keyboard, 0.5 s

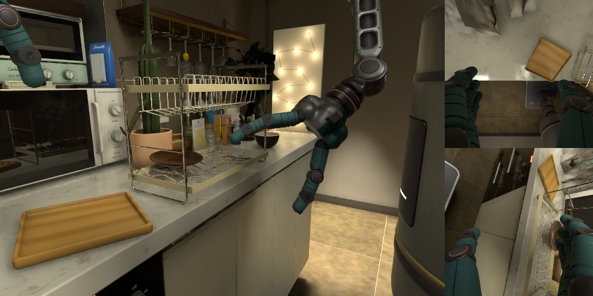R 117 203 683, -74 65 -16, -67 -72 19, 202, tips 0 -119 232, 37 116 235, 0 116 235, -37 116 235. L -363 -31 354, 0 100 0, 54 0 84, 202, tips 0 120 232, 37 -117 234, 0 -117 234, -37 -117 234. Camera 256, 0 21 98, 100 2 0

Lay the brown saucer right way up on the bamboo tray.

R> a2 f2 w1 k1 e2 j1
